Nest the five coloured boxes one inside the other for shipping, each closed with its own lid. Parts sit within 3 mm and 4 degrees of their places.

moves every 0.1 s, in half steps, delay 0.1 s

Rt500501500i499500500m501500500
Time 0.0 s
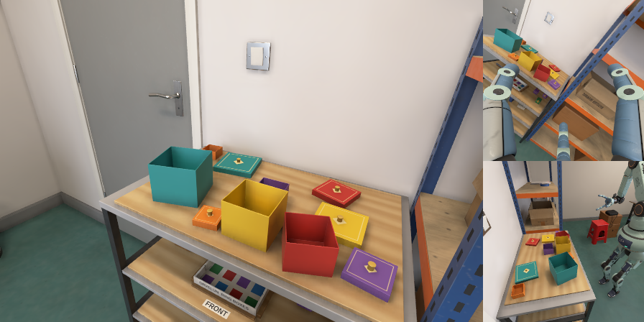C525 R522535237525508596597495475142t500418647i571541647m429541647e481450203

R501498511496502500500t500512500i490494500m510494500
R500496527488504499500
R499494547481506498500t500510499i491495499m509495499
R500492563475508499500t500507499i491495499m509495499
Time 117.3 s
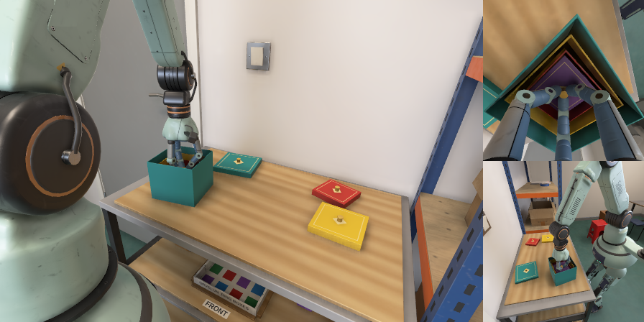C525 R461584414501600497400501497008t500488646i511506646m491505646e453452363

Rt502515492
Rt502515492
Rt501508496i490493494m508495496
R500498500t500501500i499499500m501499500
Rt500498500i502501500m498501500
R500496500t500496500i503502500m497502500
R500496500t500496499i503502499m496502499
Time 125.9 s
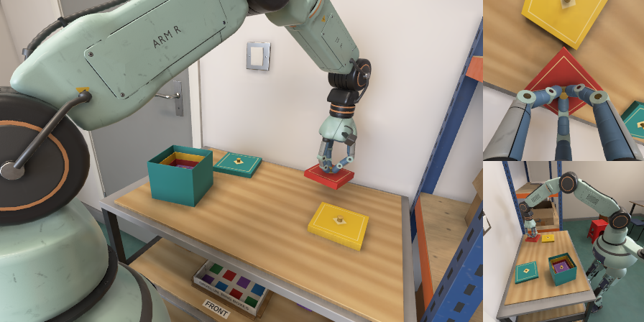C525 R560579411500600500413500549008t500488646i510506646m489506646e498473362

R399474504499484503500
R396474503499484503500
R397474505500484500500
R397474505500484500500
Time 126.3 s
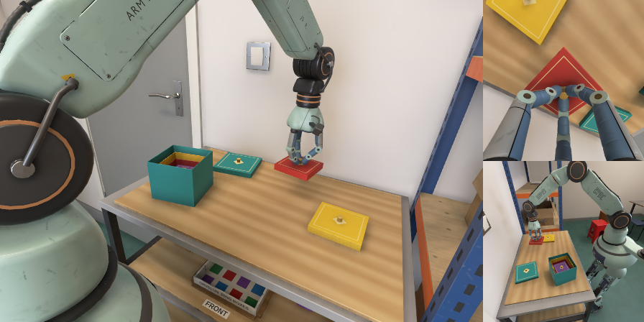C525 R538573412501600500408500539008t500488646i510506646m489506646e484460360

R397474505499484503500
R397474505499484503500
R399474504499484503500
R397474505501484502500
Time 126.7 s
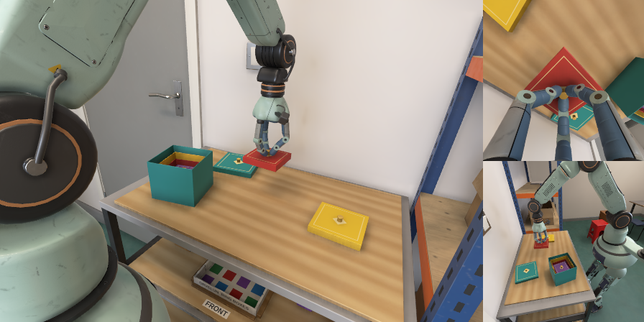C525 R515568413500600500404500527008t500489646i510506646m489506646e471451356

R397476505501484502500
R399484504499484503500
R397490505499484503500
R395494505500486500500
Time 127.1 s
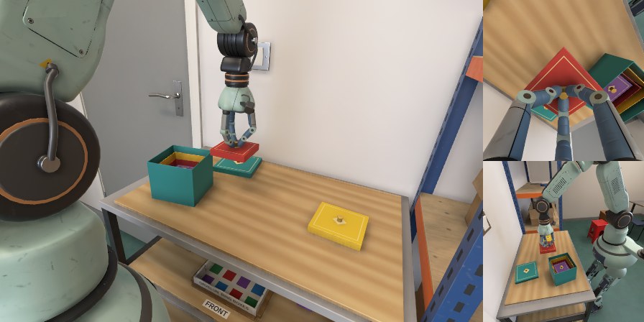C525 R492563414500600501401500515008t500489646i510506646m489506646e461446351

R397498505500486500500i481490488
R402500505499484503500
R413498505499486503500
R432498503501490502500
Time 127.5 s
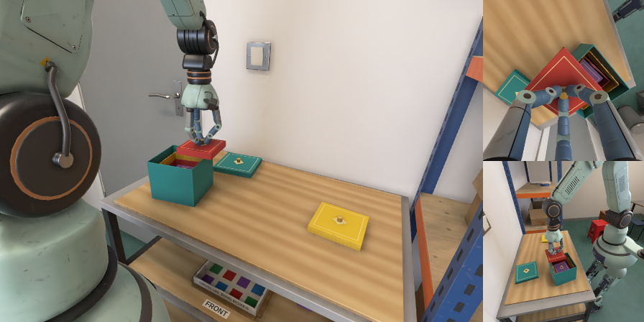C525 R470563415500600500400500504008t500489646i510506646m489506646e453443349

R452500502501492502500
R470500502
R480500501
R491500500501498502500
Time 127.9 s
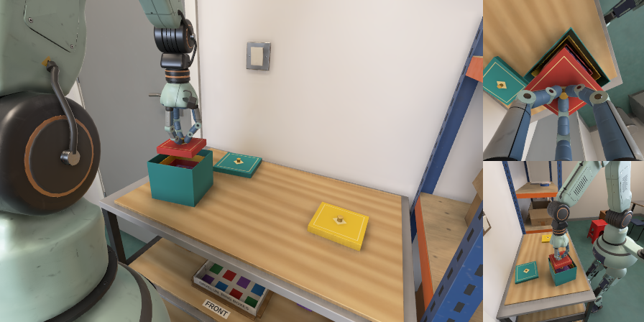C525 R460563415500600501400500499008t500489646i510506646m489506646e451443349

hold
R500500500
hold
hold
hold
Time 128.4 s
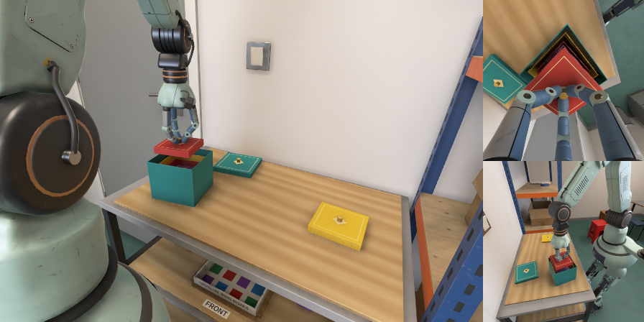C525 R459563415499600501400499498008t500489646i510506646m489506646e451443349

R505510493504502503500
R509520487509502504500
R510524484512502505500
R508526485509502504500
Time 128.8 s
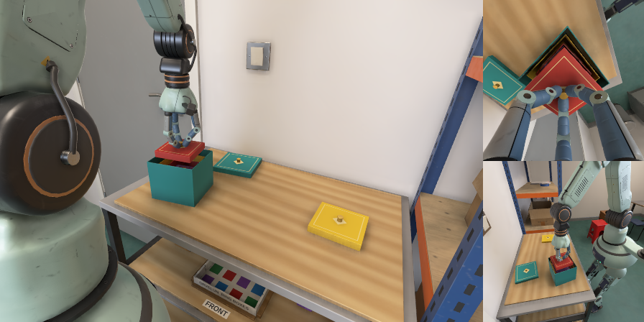C525 R460566413496600506400496499008t500489646i510506646m489506646e452442347

R505530493505502502500m520489486
R502530499
R500524500
R499516498
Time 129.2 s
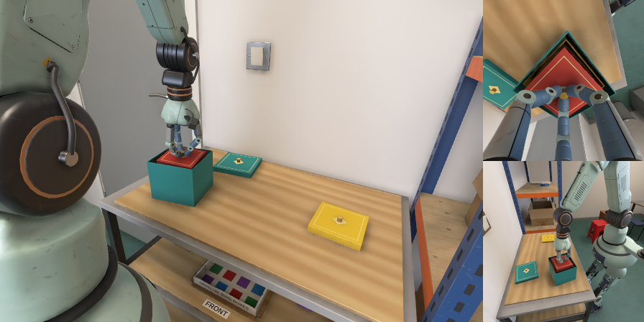C525 R461572412495600509400495500008t500489646i510506646m489506646e453443349

R500508500
hold
R500500500
hold
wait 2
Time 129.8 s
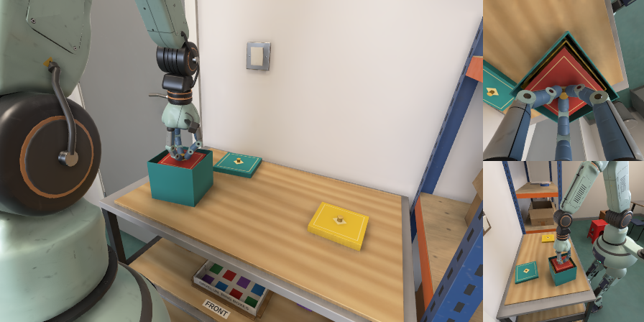C525 R461573412495600509400495500008t500489646i510506646m489506646e453444351

R500500500497498499500
R500502500496496500500
R500506500
R500510500
R500510500
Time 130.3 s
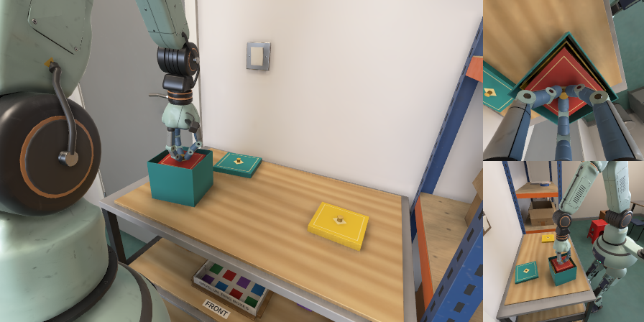C525 R461574412495600507400495498008t500489646i510506646m489506646e453445353

R499506503
R497502504
hold
R499500503497500499500
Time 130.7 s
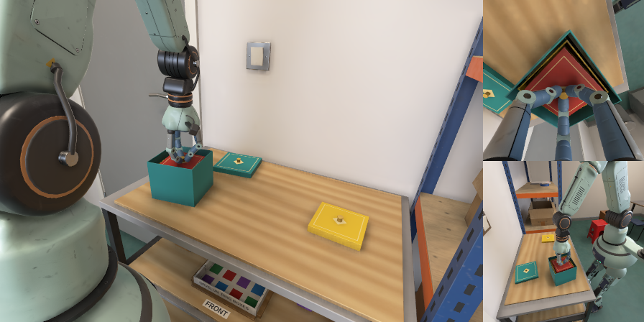C525 R461575412495600507400495498008t500489646i510506646m489506646e453446353

R498504505494500496500
R496506506490500494500
R496508506488500495500
R498508505490500494500
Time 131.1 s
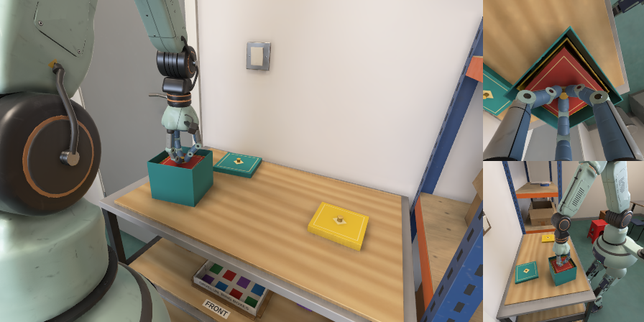C525 R460576413498600501400498498008t500489646i510506646m489506646e453447357

R499510503
R500510500497500499500
R501508497500502500500
R502508495500504500500
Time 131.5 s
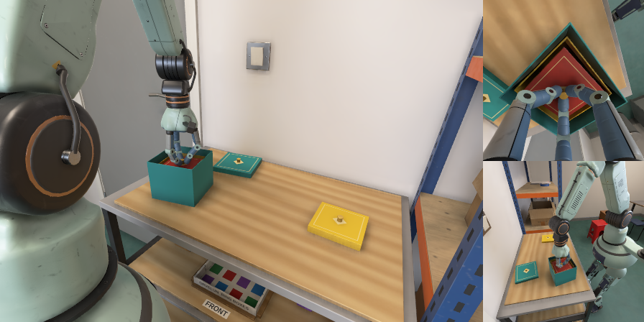C525 R460578414501600497400501499008t500489646i510506646m489506646e452449359

R502508495500504500500
R501506497
R501504497
hold
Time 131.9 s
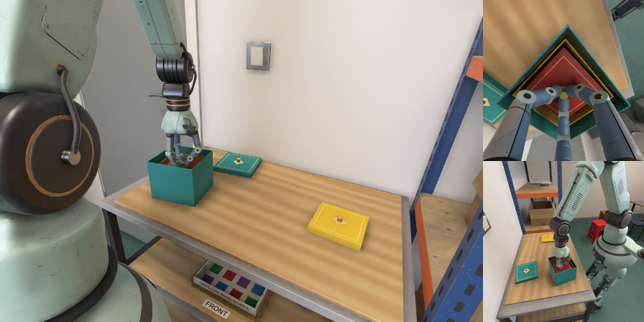C525 R460580413501600497400501501008t500489646i510506646m489506646e453449360

hold
R500500500t499513493i483491490m519489487
R500498500t500506497i492496496m509495495
R500496500t500499500i501500500m499500500
R500496500t500497500i502501500m498501500
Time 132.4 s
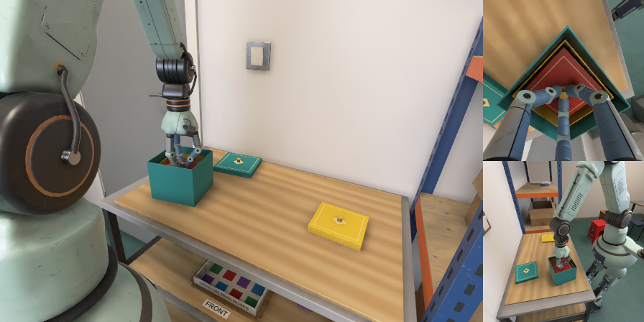C525 R460580413501600497400501501010t500487646i511506647m488507646e453449359

R500494500t500496500i504502500m497502500
R500492500t500495500i505503500m496503500
R500488500m496502500
R500482500t500497500m498501500
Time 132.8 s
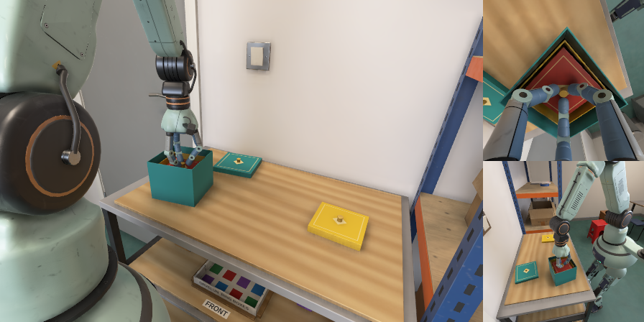C525 R460578413501600497400501501019t500483646i515509646m485509646e453449359

R500468500
R500456500
R500452500
R500458500
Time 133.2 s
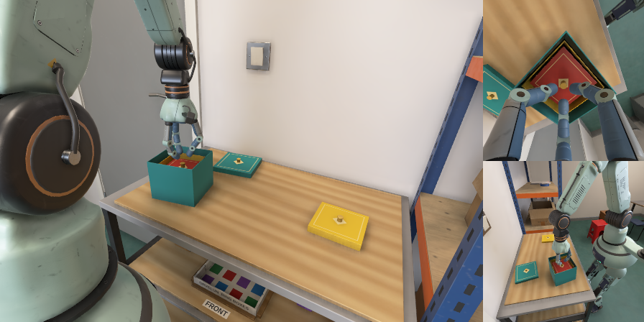C525 R460569413501600497400501501023t500481646i517510647m484510646e452445353

R500476500
R500492500
hold
hold
R521500494500502500500
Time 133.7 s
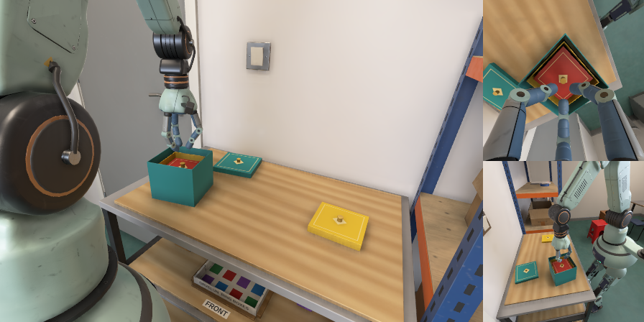C525 R460566413501600497400501501023t500481646i517510647m484510646e451444350

R544500485500504500500
R566502476500506500500
R582502468500506500500
R592502465500508500500
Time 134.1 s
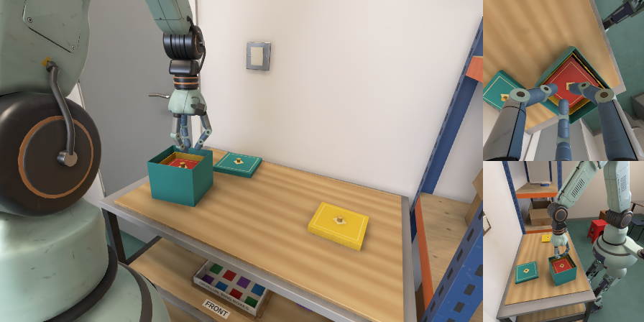C525 R472566409500600497400500504023t500481646i517510647m484510646e455443348

R595502466502508499500
R597506465502508499500
R594512464499508498500
R595520466499508498500
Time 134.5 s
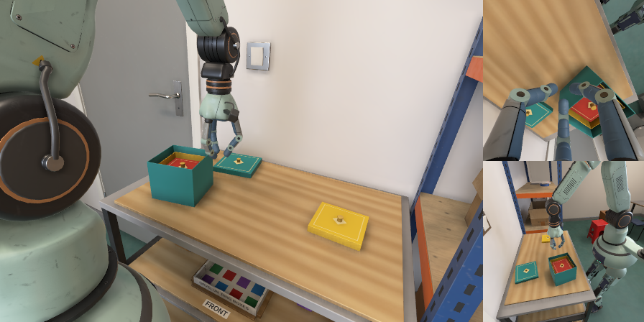C525 R493567401500600498401500510023t500481646i517510647m484510646e463444347

R593524467499506498500
R595526466502508499500
R593526467502508499500
R593526467499508498500
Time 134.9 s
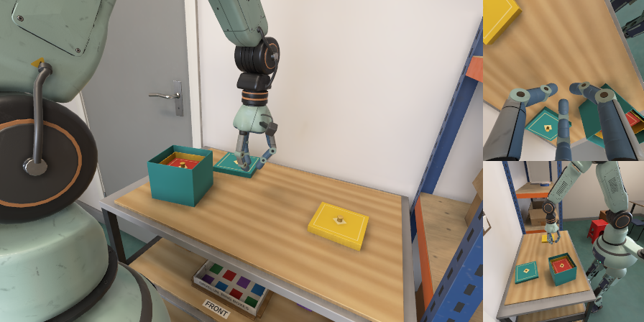C525 R514572393499600499401499516023t500481646i517510647m484510646e473448349

R592526465499506498500
R595526466501506497500
R593526467501508497500
R593526467502508499500
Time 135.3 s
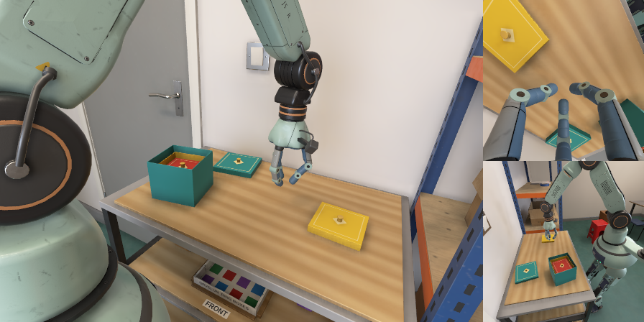C525 R532577387499600499402500520023t500481646i517510647m484510646e483453350

R591526468502508499500
R585524469499508498500
R578522472499506498500
R561518479501504497500
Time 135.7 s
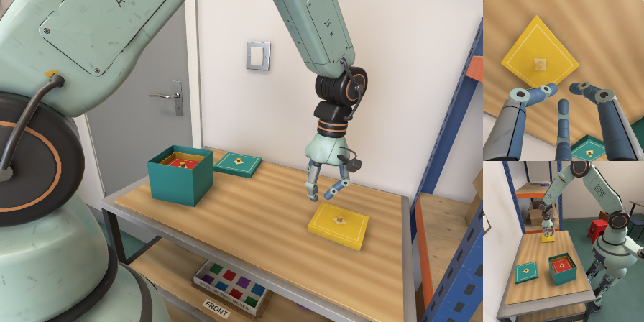C525 R552583380499600499404499526023t500481646i517510647m484510646e495461349

R543512483501504497500
R526506489
R517506494
hold
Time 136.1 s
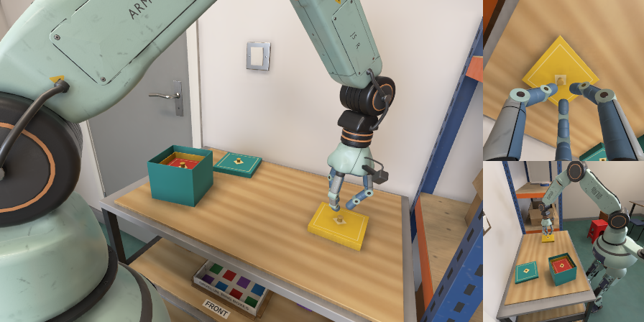C525 R562586376500600500404500529023t500481646i517510647m484510646e502466348

hold
hold
R500500500
hold
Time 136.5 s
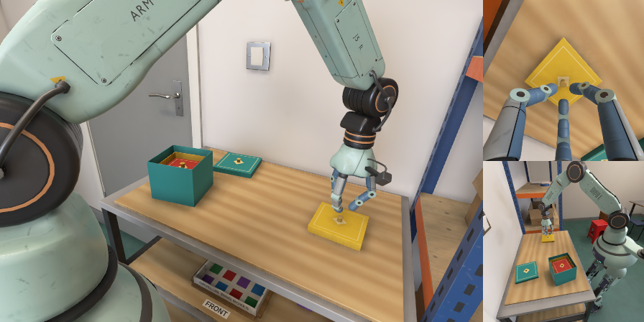C525 R563586375500600500404500529023t500481646i517510647m484510646e503467348

hold
hold
R500516500
R502530499501500502500
R502534499
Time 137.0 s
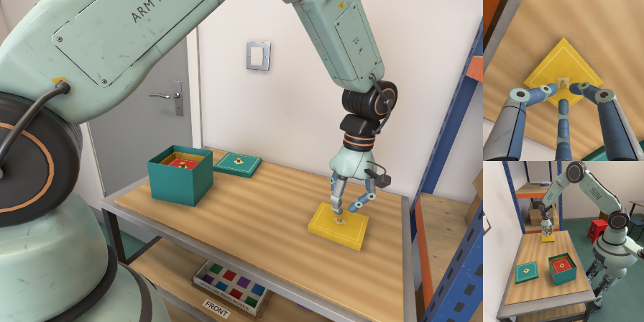C525 R563590375500600500404500529023t500481646i517510647m484510646e504468348

R500530500
R500524500
R500518500
hold
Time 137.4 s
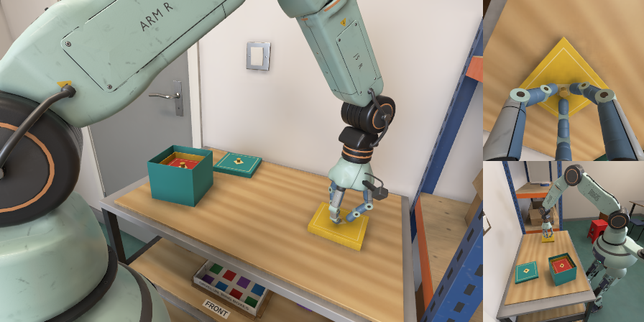C525 R563595375500600500404500529023t500481646i517510647m484510646e506471349

hold
R500500500
hold
Rt500504500i496497500m503498500
hold
Rt500504501i495497500m503498501
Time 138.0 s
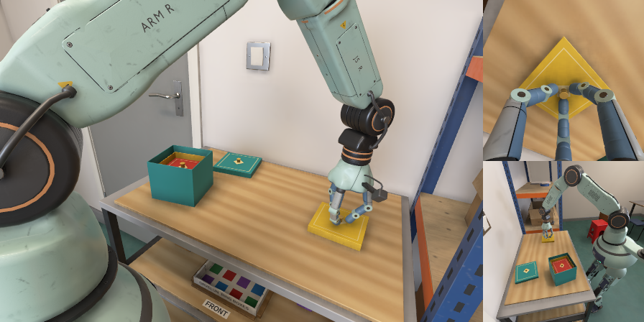C525 R563595375500600500404500529019t500483646i515509647m485509646e506472349

Rt500504501i495498500m504498501
Rt500505500i495498500m504498500
Rt500506500i497499500m505497500
Rt500504498i494497497m506497497
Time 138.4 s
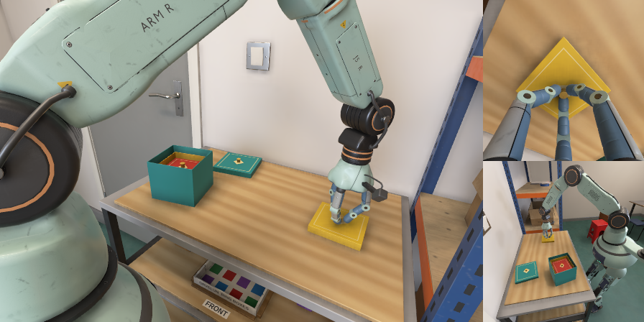C525 R563595375500600500404500529011t500487648i512507648m488507648e506471349

Rt500510495i487492492m513492492
Rt500515491i480488486m520488486
Rt500516490i479488485m520488485
Rt500515491m520488486
R500494500
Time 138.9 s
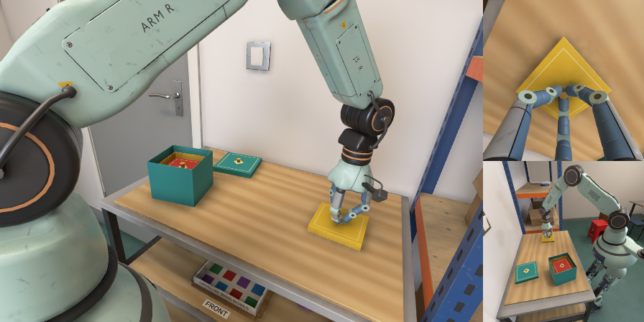C525 R563596375500600500404500529008t500489646i510505646m489507646e506472349

R500486500i480489487
R500478500
R500470500
R500464500
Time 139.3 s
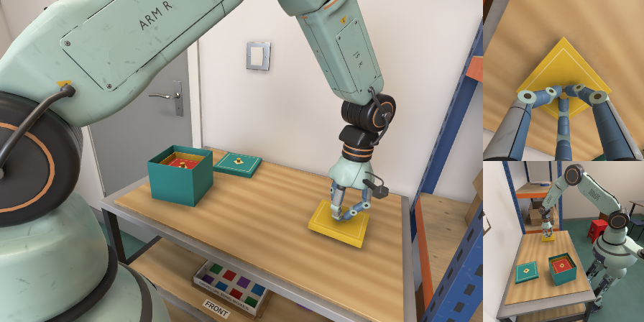C525 R563592375500600500404500529008t500489646i510505646m489506646e505469348

R500462500
R500464500
R500468500
R500482500
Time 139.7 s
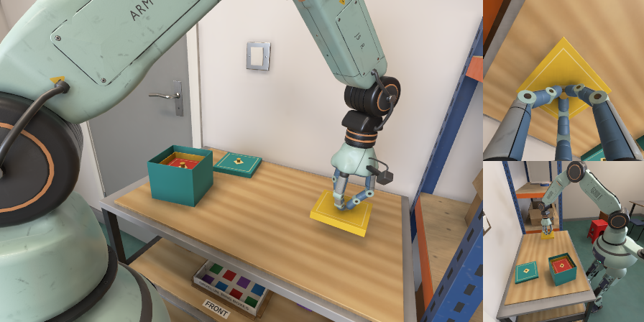C525 R563585375500600500404500529008t500489646i510505646m489506646e502466347

R500494500
hold
hold
R476494510
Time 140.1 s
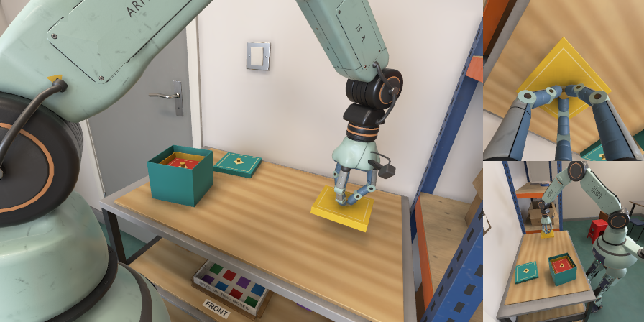C525 R563582375500600500404500529008t500489646i510505646m489506646e501465347

R450486521500496500500
R427476528500494500500
R411474533500494500500i480490487
R408472535500494500500
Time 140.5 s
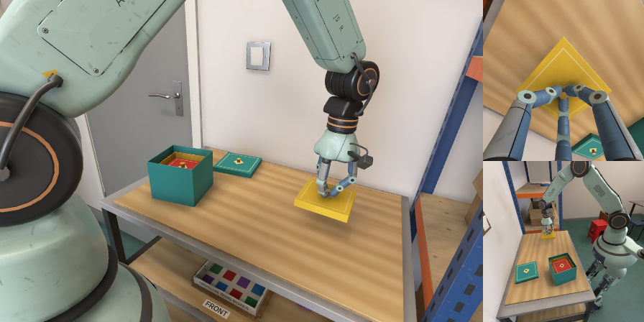C525 R549578381500600500403500526008t500489646i510505646m489506646e492457348

R409472537498494501500
R409472537499494503500
R406472536501492502500
R408472535501492502500
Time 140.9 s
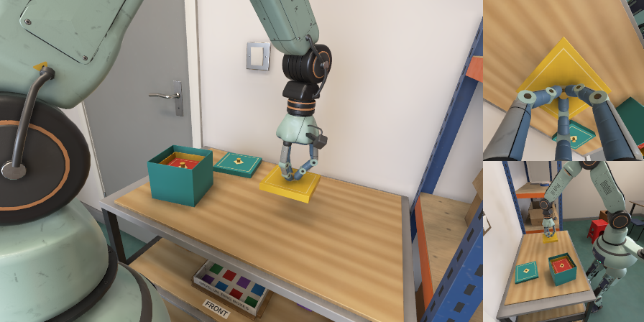C525 R528572389500600500402500521008t500489646i510505646m489506646e478450348

R408472535501494502500
R409472537499494503500
R409472537499492503500
R407476538501492502500
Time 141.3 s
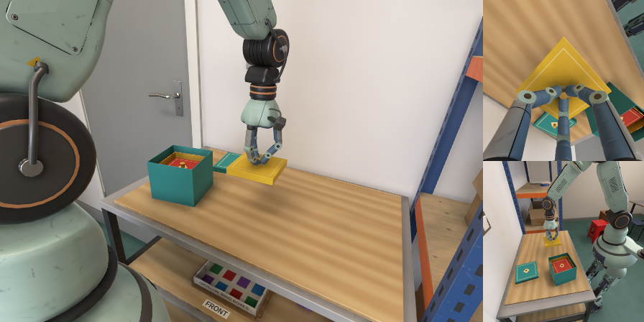C525 R508566397500600500401500515008t500489646i510505646m489506646e467445346

R406480536500494500500
R404486537500494500500
R404492537501494502500
R405496539501494502500
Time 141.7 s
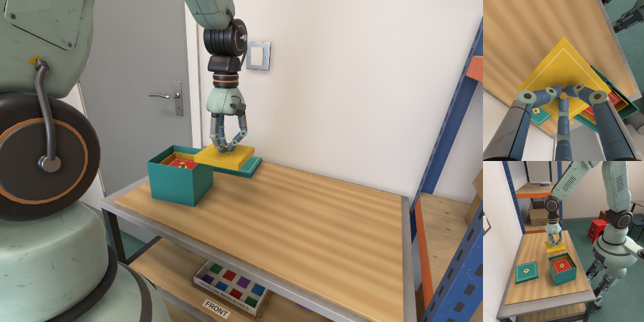C525 R487562405500600500401500511008t500489646i510505646m489506646e458442345

R405498539501492502500i479491487
R411500536501494502500
R422500532499494503500
R439500526
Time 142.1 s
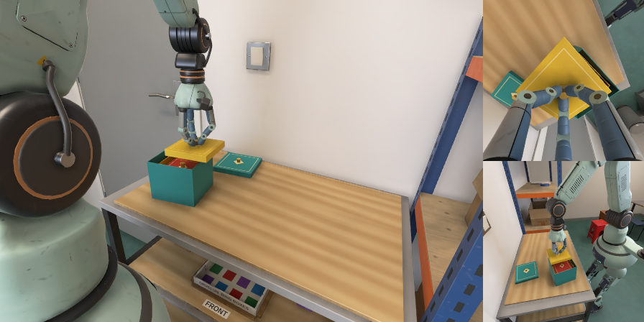C525 R469562412500600500400500506008t500489646i510506646m489506646e454442347

R455500518501498502500
R470500513501498502500
R483498506
R493498504
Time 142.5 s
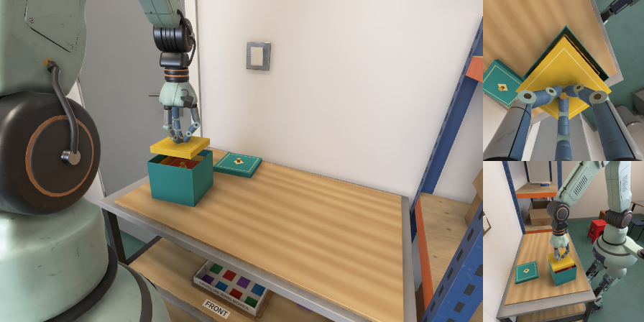C525 R459562416499600500400499504008t500489646i510506646m489506646e451443349

R498500501
hold
R500500500
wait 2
R503500496496498497500
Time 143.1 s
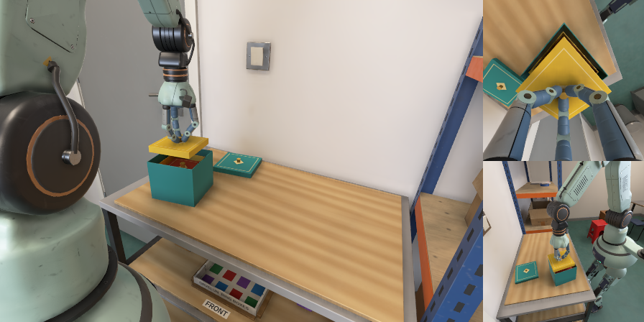C525 R459562416499600500400499504008t500489646i510506646m489506646e451443349

R504502494492498493500
R503508492490498494500
R503514492493498495500
R502520495
